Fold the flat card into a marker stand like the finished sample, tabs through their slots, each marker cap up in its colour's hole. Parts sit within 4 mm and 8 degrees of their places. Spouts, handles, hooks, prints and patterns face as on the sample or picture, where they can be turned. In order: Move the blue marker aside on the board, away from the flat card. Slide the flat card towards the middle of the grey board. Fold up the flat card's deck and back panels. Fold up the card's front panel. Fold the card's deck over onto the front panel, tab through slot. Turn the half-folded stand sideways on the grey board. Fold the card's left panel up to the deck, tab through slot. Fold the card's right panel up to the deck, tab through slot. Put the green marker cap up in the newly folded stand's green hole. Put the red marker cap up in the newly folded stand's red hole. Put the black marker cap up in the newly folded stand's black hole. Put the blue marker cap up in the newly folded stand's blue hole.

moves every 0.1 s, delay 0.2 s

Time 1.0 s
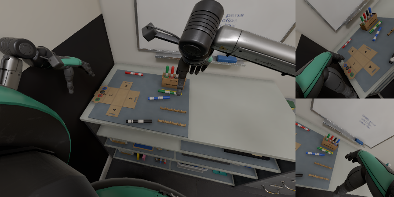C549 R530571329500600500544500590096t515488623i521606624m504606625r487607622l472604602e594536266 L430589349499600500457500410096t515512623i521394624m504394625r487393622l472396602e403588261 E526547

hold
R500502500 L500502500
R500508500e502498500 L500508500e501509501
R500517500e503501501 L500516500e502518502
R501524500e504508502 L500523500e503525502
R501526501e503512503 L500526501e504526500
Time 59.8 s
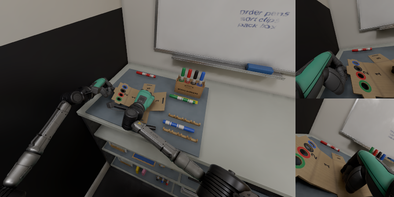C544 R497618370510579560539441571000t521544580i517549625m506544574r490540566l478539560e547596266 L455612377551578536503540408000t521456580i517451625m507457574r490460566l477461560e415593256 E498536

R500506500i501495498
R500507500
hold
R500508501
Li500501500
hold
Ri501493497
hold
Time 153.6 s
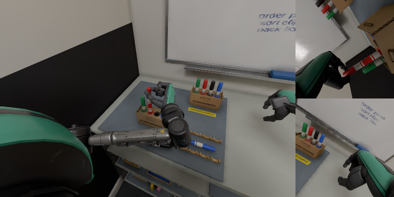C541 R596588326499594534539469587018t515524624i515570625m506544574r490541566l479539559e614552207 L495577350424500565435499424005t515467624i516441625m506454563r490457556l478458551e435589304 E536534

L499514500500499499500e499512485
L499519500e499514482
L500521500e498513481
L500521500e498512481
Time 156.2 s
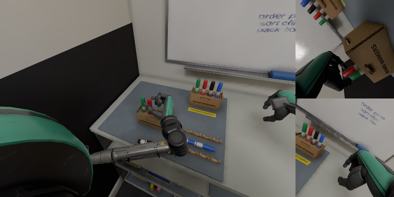C540 R596589326499594534539469587018t515524624i515570625m506544574r490541566l479539559e614552207 L495591350424501565435500424018t515476625i515430626m506456571r490460562l478461557e434598292 E536534

Lr500500502
Lr500499501
Lr500499501
Lr500499501l501501501
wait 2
L501500498
L503500497
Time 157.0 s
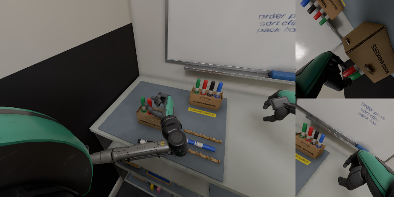C540 R596589326499594534539469587018t515524624i515570625m506544574r490541566l479539559e614552207 L495591350424501565435500424018t515476625i515430626m506457574r490460566l479461560e434598292 E536534

L507499495499500499500
L509497493498501498500e510508492
L510493494495502493500e511510486
L509490496491503488500e511509488
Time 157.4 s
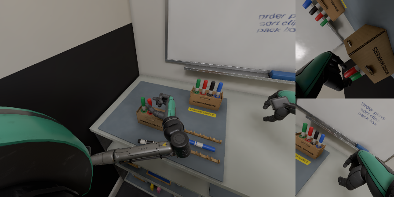C540 R596589326499594534539469587018t515524624i515570625m506544574r490541566l479539559e614552207 L497591348424503565435500424018t515476625i515430626m506457574r490460566l479461560e436598292 E536534

L507484500486505481500
L505482503483506477500
L504480506481507474500
L503480508479508472500
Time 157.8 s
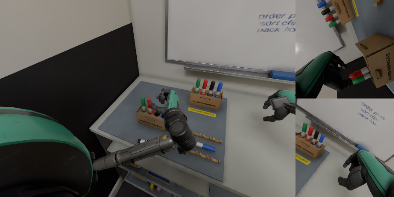C540 R596589326499594534539469587018t515524624i515570625m506544574r490541566l479539559e614552207 L501586348433534566431503428018t515476625i515430626m506457574r490460566l479461560e442602287 E536534

L502478509478508470500
L502478509478508470500
L501482508478508470500e526502500
L500487508479508471500e518499504
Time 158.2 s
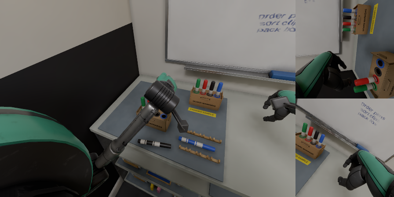C540 R596588326499594534539469587018t515524624i515570625m506544574r490541566l479539559e614552207 L503580351458571557427511433018t515476625i515430626m506457574r490460566l479461560e447604286 E536534

L500491507479508472500e505497507
L499495507479508472500e499497506
L498498506480507474500e494498504
L498500505483506477500e492500501
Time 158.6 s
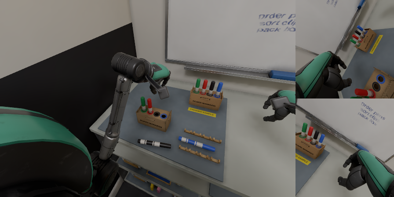C540 R596588326499594534539469587018t515524624i515570625m506544574r490541566l479539559e614552207 L505576353499594533426522436018t515476625i515430626m506457574r490460566l479461560e455604287 E536534

L499500503488505484500e492500500
L500500502493503490500e494500500
L500500501496501495500
hold
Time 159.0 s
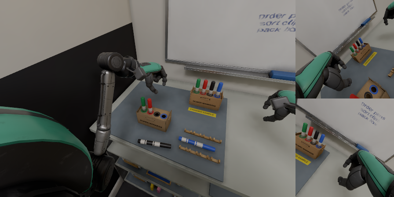C540 R596589326499594534539469587018t515524624i515570625m506544574r490541566l479539559e614552207 L505576354529595511429529436018t515476625i515430626m506457574r490460566l479461560e452603288 E536534

hold
E498501
E481507
E454517
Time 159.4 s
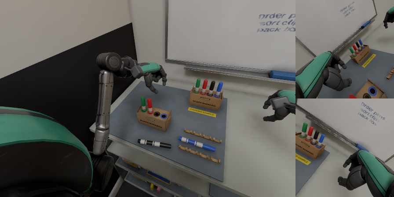C541 R596588326499594534539469587018t515524624i515570625m506544574r490541566l479539559e614552207 L505576354532594509430530435018t515476625i515430626m506457574r490460566l479461560e452603288 E536534

E429526
E421529
E437524
hold
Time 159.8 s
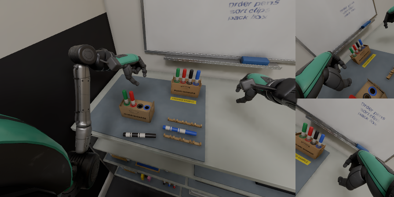C546 R571586346492594533518469593018t515524624i515570625m506544574r490541566l479539559e616550234 L476574353529594516446530421018t515476625i515430626m506457574r490460566l479461560e439601276 E523539

hold
hold
hold
hold
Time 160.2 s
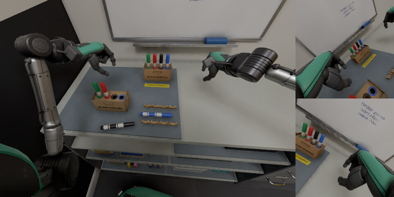C550 R556585354488594531507469595018t515524624i515570625m506544574r490541566l479539559e614549249 L461573349527594519456530415018t515476625i515430626m506457574r490460566l479461560e433599269 E516542

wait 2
B500498504
B499493515
B499485530
B499477544
B500471555
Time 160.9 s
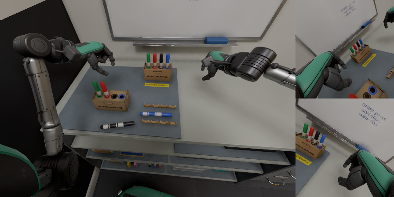C550 R556585354488594531506469595018t515524624i515570625m506544574r490541566l479539559e615549251 L460573349527594519457530415018t515476625i515430626m506457574r490460566l479461560e434599267 E515542

L503499499 B500467565
B500464572
B499462575
B500463575
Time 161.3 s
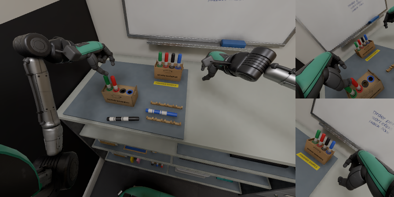C550 R555585355488594531506469595018t515524624i515570625m506544574r490541566l479539559e615549252 L460573349527594520457530415018t515476625i515430626m506457574r490460566l479461560e434599266 E515542

B500465572
B500468565
B499472555
B499478543
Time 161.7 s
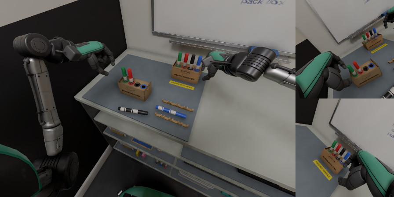C549 R555585355488594532506469595018t515524624i515570625m506544574r490541566l479539559e614549250 L460572349527594520457530415018t515476625i515430626m506457574r490460566l479461560e433600269 E516542

B499486529
B500493513
hold
hold
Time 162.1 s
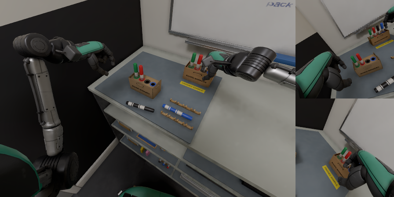C550 R555585355487594531506469595018t515524624i515570625m506544574r490541566l479539559e614549250 L460572349526594520457530415018t515476625i515430626m506457574r490460566l479461560e433600269 E516542

hold
hold
hold
hold
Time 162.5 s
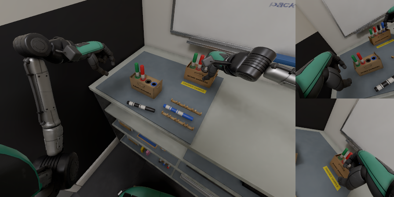C550 R555585355488594531506469595018t515524624i515570625m506544574r490541566l479539559e614549250 L460573349527594519457530415018t515476625i515430626m506457574r490460566l479461560e433599268 E515542

hold
R495501498499501500500
R490502495498502501500
R479504491497503502500
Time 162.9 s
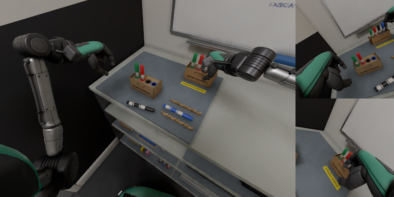C550 R555585355488594531507469595018t515524624i515570625m506544574r490541566l479539559e614549250 L460573349527594519457530415018t515476625i515430626m506457574r490460566l479461560e433599268 E516542

R470506487495505502500
R462508483494507502500
R459509481493508503500
R457510480493508503500e479507521
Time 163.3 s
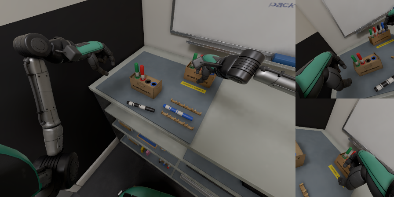C550 R545587350487595527513475596018t515524624i515570625m506544574r490541566l479539559e610552255 L460573349526594520457530415018t515476625i515430626m506457574r490460566l479461560e433599268 E516542

R457511481493507503500e476507522
R455510480493507503500e472508523
R454512479492508504500e468511523
R456511480492508503500e467511521
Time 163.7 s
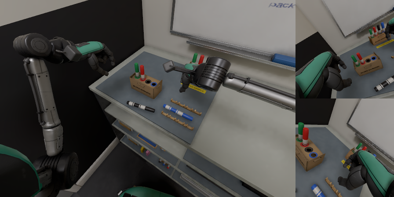C550 R530591343485597520523484596018t515524624i515570625m506544574r490541566l479539559e603555262 L460573349526594520457530415018t515476625i515430626m506457574r490460566l479461560e433599268 E516542

R460512482493507503500e468511517
R467514486495505502500e473510512
R475517489496504502500
R484518494497503501500
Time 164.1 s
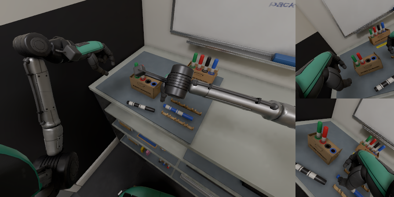C550 R512596334482598511534496594018t515524624i515570625m506544574r490541566l479539559e590559270 L460573349527594519457530415018t515476625i515430626m506457574r490460566l479461560e433599268 E516542

R492518497
R497514500
R499509500
R500504500
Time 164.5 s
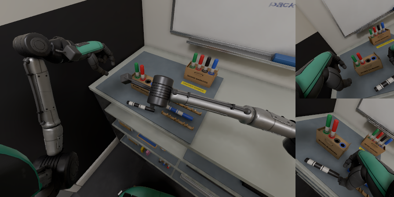C550 R504605331481598507538501592018t515524624i515570625m506544574r490541566l479539559e582564271 L460573349527594520457530415018t515476625i515430626m506457574r490460566l479461560e433599268 E516542

hold
hold
hold
R499502500500500501500
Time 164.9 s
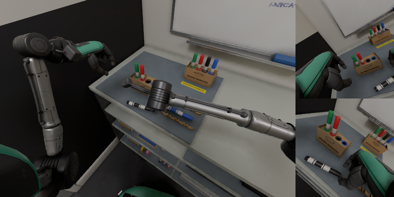C550 R504606331481598507538500592018t515524624i515570625m506544574r490541566l479539559e582564271 L460573349527594520457530415018t515476625i515430626m506457574r490460566l479461560e433599268 E516542

R498506500
R498511500
R497514501
R497515500
R498513500e498502499
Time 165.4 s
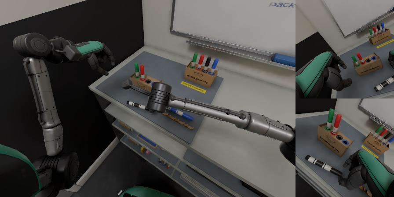C550 R503609331480598507538501592018t515524624i515570625m506544574r490541566l479539559e582565271 L460573349527594519457530415018t515476625i515430626m506457574r490460566l479461560e433599268 E516542

R499509500
R499505500
hold
hold
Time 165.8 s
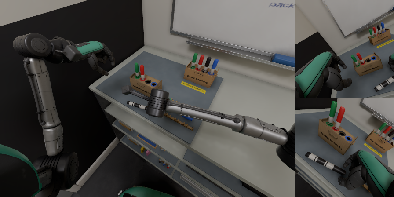C550 R502615331480598507538501592018t515524624i515570625m506544574r490541566l479539559e581567270 L460573349527594520457530415018t515476625i515430626m506457574r490460566l479461560e433599268 E516542

Rt500502500i500497500
Rt500505500i500495500
hold
Rt500504500i500494500
Rt500504500i500494500
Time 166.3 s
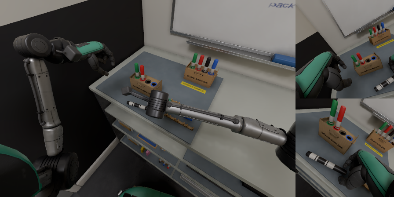C550 R502615331480598507538501592013t515527624i515567626m506544574r490541566l479539559e581567270 L460573349527594519457530415018t515476625i515430626m506457574r490460566l479461560e433600268 E516542

Ri501494500
R500501500t500504500i501494500
Rt500504500i501494500
Rt500501500i500497499
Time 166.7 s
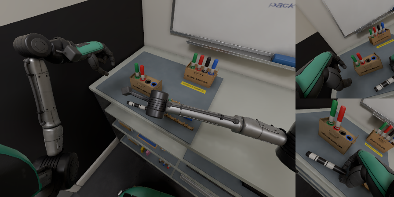C550 R502615331480598507538501592007t515531624i516561626m506544574r490541566l479539559e581567270 L460573349527594520457530415018t515476625i515430626m506457574r490460566l479461560e433600268 E516542

R500501500t500506498i501492497m500500498r500500499l500500499
Rt501512496i502487495m500500497r500500497l500500497
Rt501514495i502486495l501500497
Rt501515495m500500497r500500497
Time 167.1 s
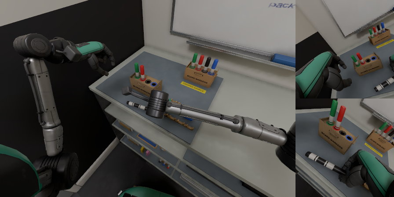C550 R502615331480598507538501592005t515531624i516559625m506544573r490540565l479539558e581567270 L460573349527594520457530415018t515476625i515430626m506457574r490460566l479461560e433600268 E516542

Rt501512496i502488496m500500497r500500497l501501497
Rt500507498i501493498m500500497
Rt501506499i501494499m500500497r500500497
Rm500500497r499500497l500500498
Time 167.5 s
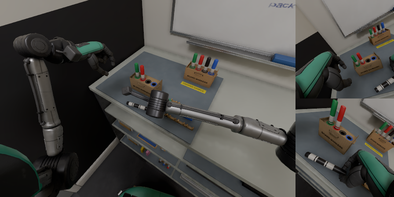C550 R502615332480598507538501592005t515531624i516558625m506544569r491540561l479540555e581567270 L460573349527594520457530415018t515476625i515430626m506457574r490460566l479461560e433600268 E516542

Rt501509498i501493498m500500497r499501498
Rt501511497i501492497m500500497r500501498l500501498
Rt501512496i502490496m500500497r500501498l500501499
Rt501513496i502489496m500500497r500501498l500501499
Rt501512497m500501498l500501499
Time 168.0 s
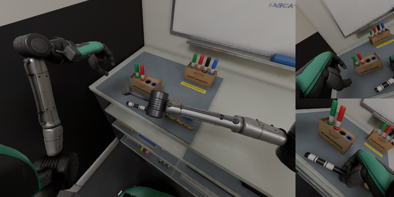C550 R502615332480598507538501592005t515531624i516558626m507544566r490541558l479541552e581567270 L460573349527594520457530415018t515476625i515430626m506457574r490460566l479461560e433600268 E516542

R500498500t501507498i501494498r500501499
R500493500
R499485502502497498500m500499501r500501501l500500501
R498478505505493494500t500506499
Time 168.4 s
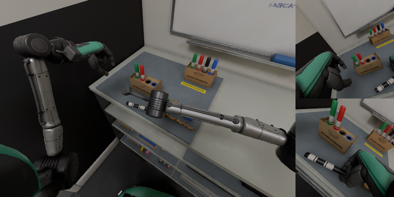C550 R502615331480598507538501592006t515531624i516559626m507545563r490542557l478542551e581567270 L460573349527594519457530415018t515476625i515430626m506457574r490460566l479461560e433600268 E516542

R497470509509487489500m500499502
R496465513513482484500e500473513
R495462516516478480500e501468513
R494461518518475478500t501508498e502467511
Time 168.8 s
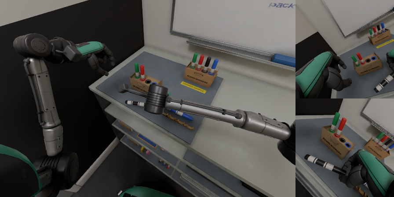C550 R502605335490598515525488596006t515531624i516559625m507544565r490543558l478542552e581560274 L460573349527594520457530415018t515476625i515430626m506457574r490460566l479461560e433600268 E516542

R495461519519474477500t502509497i501492497m500501499e505467508
R496462518519473477500t502511497i501490497r500500499l500500499e507467505
R496462518519473477500t502512497i501489497m500501498e510469501
R497461519519473477500t502513496i502487496e510468499
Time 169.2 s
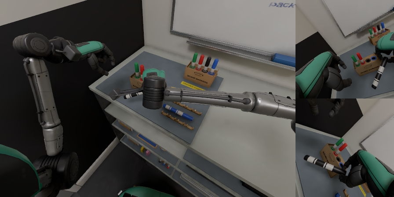C550 R500588343511591540482462591005t515532624i516559625m507545565r490543558l478542552e582545278 L460572349527594520457530415018t515476625i515430626m506457574r490460566l479461560e433599268 E516542

R497463519520473476500t502514496i502486495r499501499e512468497
R498466518521472475500e514469494
R499474516520472475500
R500483514519472476500
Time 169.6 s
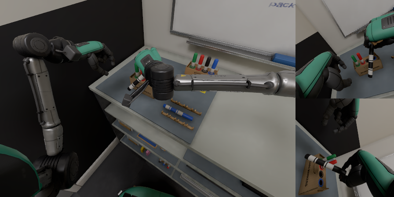C550 R499571352518569570436455562005t515532624i516559626m507545563r490543556l478542551e587532277 L460572349527594519457530415018t515476625i515430626m506457574r490460566l479461560e433599268 E516542

R500494511519473477500
R501500510519473478500
R501504508517475479500
R502506508515478481500
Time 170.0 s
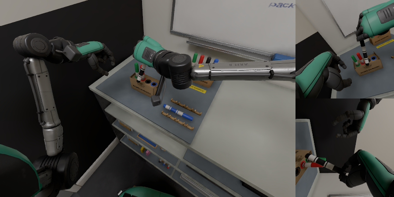C550 R498565358508544589408469524005t515532624i516559626m507545563r489543556l478542551e591528274 L460573349527594520457530415018t515476625i515430626m506457574r490460566l479461560e433599268 E516542

R502509506512483485500
R501511504508489490500
R500509502504494495500t501512496i502488496
R500506500501498499500t501507498i501493498
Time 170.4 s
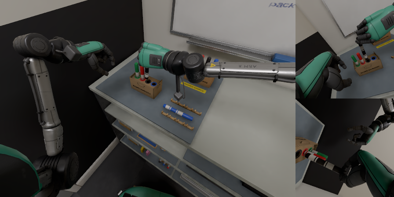C550 R498567362486523596401496487005t516532624i516559626m507545563r489543556l478542551e595533272 L460573349527594519457530415018t515476625i515430626m506457574r490460566l479461560e433599268 E516542

R500504500t501506498i501494498r500499500
R500501500m500499501r500499501l501500501
Rm500499502
hold
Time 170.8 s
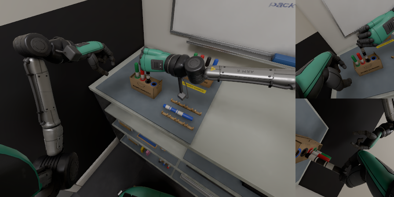C550 R498569362484521596401499484006t516532624i516559626m507545563r490543556l478542551e595535272 L460573349527594520457530415018t515476625i515430626m506457574r490460566l479461560e433599268 E516542

R500500499
R500500498
R500500497
R501500497
R501500497
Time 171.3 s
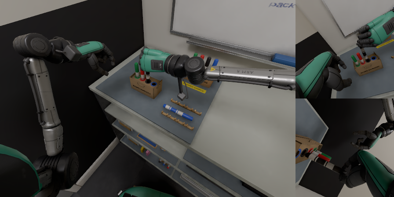C550 R498569362484521596401499484005t516532624i516559626m507544565r490542557l478542552e595535272 L460573349527594519457530415018t515476625i515430626m506457574r490460566l479461560e433599268 E516542

hold
hold
hold
hold
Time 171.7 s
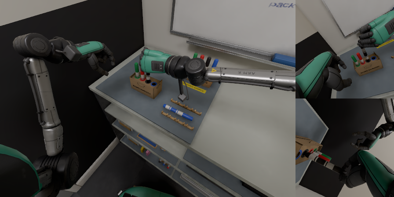C550 R498569361484521596401499484005t516532624i516559626m507544565r490542557l478542552e596535272 L460573349527594519457530415018t515476625i515430626m506457574r490460566l479461560e433599268 E516542

R499500500
R499500501
hold
R500502500
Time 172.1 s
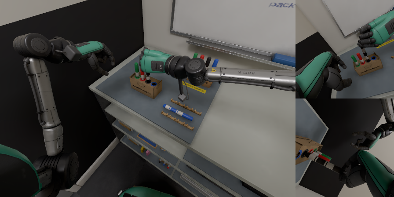C550 R498569361484521596401499484005t516532624i516559626m507544565r490542557l478542552e595535272 L460573349527594519457530415018t515476625i515430626m506457574r490460566l479461560e433599268 E516542

R500504500
R501505500
R500505500
R500504500
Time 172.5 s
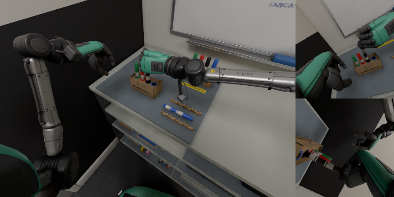C550 R498571361484521596401499484005t516532624i516559626m507544565r490542557l478542552e595537272 L460573349527594520457530415018t515476625i515430626m506457574r490460566l479461560e433599268 E516542

R500502499
hold
hold
Rt500506499l500499501
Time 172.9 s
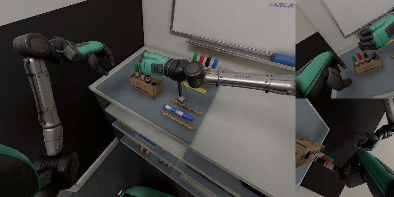C550 R498572361484521596401499484005t516532624i516559626m507544565r490542557l478542552e595538272 L460573349527594519457530415018t515476625i515430626m506457574r490460566l479461560e433599268 E516542

R500501500
R500504501
R499508501499500499500
R499514501
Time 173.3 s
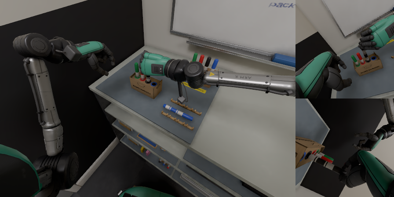C550 R498573361484521596401499484005t515531624i516559625m507544565r490542558l478541553e595539272 L460573349527594520457530415018t515476625i515430626m506457574r490460566l479461560e433599268 E516542

R499519502498500499500
R500522502498500499500
R500519502498500499500
R499516501
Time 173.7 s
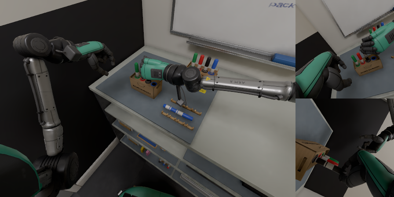C550 R498579362484523596401500484005t515531624i516559625m507544565r490542558l478541553e594541272 L460573349527594519457530415018t515476625i515430626m506457574r490460566l479461560e433599268 E516542

R499511500
R500506500
R501502500
R500500500
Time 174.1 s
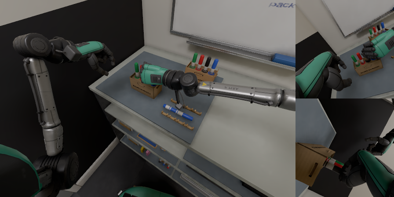C550 R498586362484525596401500484005t515531624i516559625m507544565r490542558l478541553e593547272 L460573349527594519457530415018t515476625i515430626m506457574r490460566l479461560e433599268 E516542

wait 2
Ri501494498
Rt500503499i500497499
Rt500499500i500501500
Ri500501500
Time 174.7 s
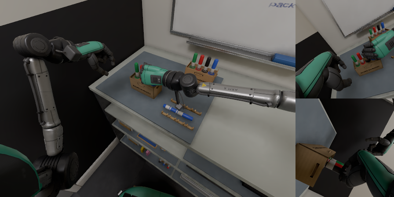C550 R498586362484525596401500484006t515531624i516559625m507544565r490542558l478541553e593547272 L460573349527594519457530415018t515476625i515430626m506457574r490460566l479461560e433599268 E516542

Rt500498500i500502500
Rt500498500i500502500
Rt500496500i499504500
Rt500494500i499508500m500499503r500498503l500500502
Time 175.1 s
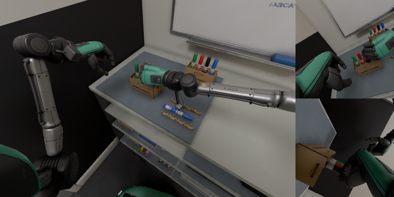C550 R498586362484525596401500484008t515529624i516561626m507544565r490542558l478541553e593547272 L460573349527594519457530415018t515476625i515430626m506457574r490460566l479461560e433599268 E516542

Rm500499505r500498504
Rt500497500i500505500m500500504r501497504l501498503
Rm500500502r501498503l501498503
Rm499500502r500500502l501499504
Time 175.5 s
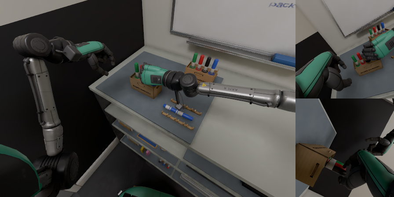C550 R498586362484525596401500484017t515524624i515569626m507543568r490540561l478541555e593547272 L460573349527594519457530415018t515476625i515430626m506457574r490460566l479461560e433599268 E516542

Rr500500502
Rm500500502r500500502
Rm500500502r500500502l500500501
Rm500500502
